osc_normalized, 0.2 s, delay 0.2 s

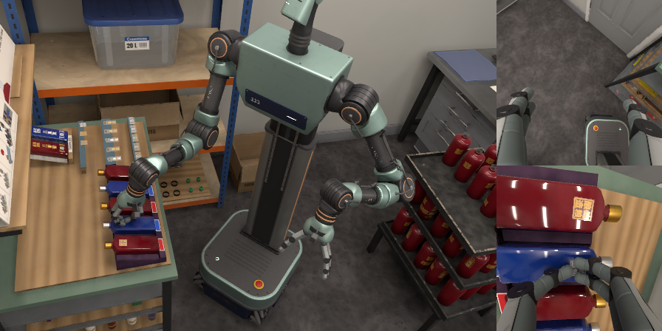R 569 -278 96, 26 -22 -94, 76 -55 34, 0, tips 0 -17 139, 12 0 141, -12 0 141. L 421 311 212, 43 0 -90, 0 -100 0, 126, tips 0 75 145, 12 -74 147, -12 -74 147. Base. Camera 1209 422 1331, -65 -29 -71, -52 85 13

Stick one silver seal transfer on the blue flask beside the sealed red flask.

[-0.001, 0.005, -0.005, 0.021, 0.023, 0.000, 0.81, 0.000, -0.017, 0.012, 0.000, 0.034, 0.009, 0.000, 0.034, 0.009, -0.003, 0.002, 0.001, 0.000, 0.000, 0.000, -1.00, 0.000, 0.000, 0.000, 0.000, 0.000, 0.000, 0.000, 0.000, 0.000, 0.000, 0.000, 0.000]
